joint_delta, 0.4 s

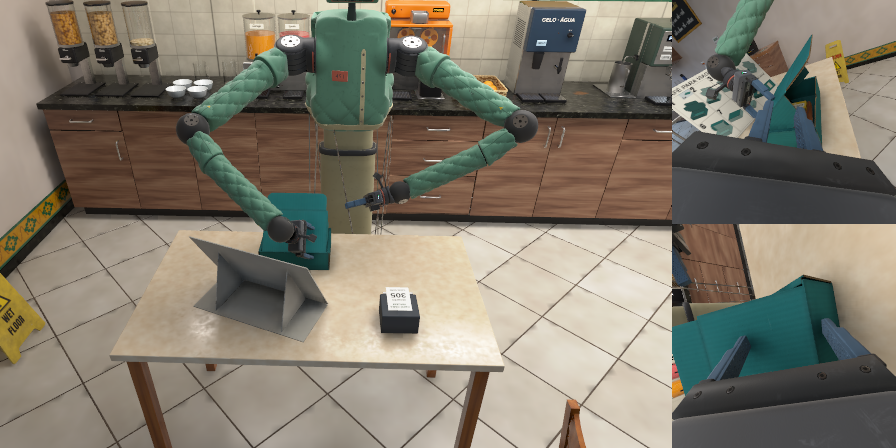R joints 68 41 -102 88 123 -73 -45, 645 -147 110, -61 43 -67, 73 -2 -68, 100. L joints 69 47 -123 122 -95 -27 111, 511 -4 194, 26 -96 -13, -80 -14 -59, 30. Torso joints 903. Base. Camera 2132 -43 1136, -84 -1 -54, -1 100 1

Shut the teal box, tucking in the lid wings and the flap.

R499500499501498503500500 L561422442436212419636500 T502 B500500501
